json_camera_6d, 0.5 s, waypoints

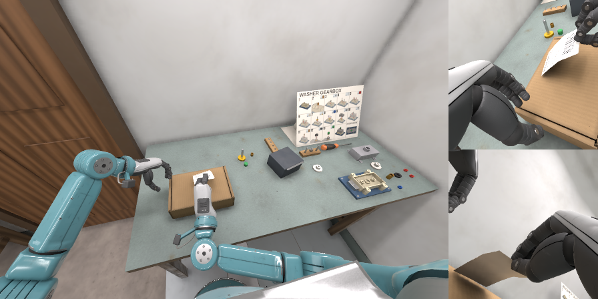R -74 116 554, -4 -27 96, -2 -96 -28, 0, tips 15 42 123, 20 50 124, 5 53 125. L -225 119 567, 20 76 62, -41 64 -66, 42, tips 15 -18 124, 21 -75 125, 4 -75 125. Base. Head -12 45. Camera 628, 0 -70 -71
{"right": {"position": [-0.074, 0.116, 0.554], "rotation": [-0.999, 0.033, -0.030, -0.024, -0.961, -0.276], "gripper": 0.000, "thumb": [0.015, 0.042, 0.123], "index": [0.020, 0.050, 0.124], "middle": [0.005, 0.053, 0.125]}, "left": {"position": [-0.225, 0.119, 0.567], "rotation": [0.891, 0.120, -0.437, -0.407, 0.636, -0.656], "gripper": 0.042, "thumb": [0.015, -0.018, 0.124], "index": [0.021, -0.075, 0.125], "middle": [0.004, -0.075, 0.125]}, "base": [0.000, 0.000, 0.000], "head": [-0.218, 0.789]}

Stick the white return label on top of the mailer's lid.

{"right": {"position": [-0.070, 0.161, 0.572], "rotation": [-0.999, 0.031, -0.030, -0.018, -0.929, -0.369], "gripper": 0.000, "thumb": [0.017, 0.054, 0.119], "index": [0.020, 0.043, 0.122], "middle": [0.004, 0.050, 0.123]}, "left": {"position": [-0.113, 0.099, 0.607], "rotation": [0.857, 0.216, -0.468, -0.514, 0.429, -0.743], "gripper": 0.042, "thumb": [0.015, -0.018, 0.125], "index": [0.021, -0.075, 0.125], "middle": [0.004, -0.075, 0.125]}, "base": [0.000, 0.000, 0.000], "head": [-0.220, 0.789]}
